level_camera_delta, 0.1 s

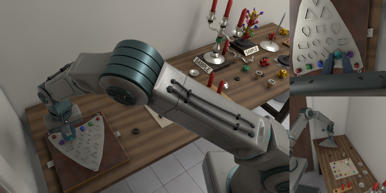R -255 688 472, 0 100 -1, -87 -1 -50, 18. Base. Camera 746, 2 71 70, 100 -2 0

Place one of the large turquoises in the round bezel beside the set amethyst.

R500503500500500500482 B500500500
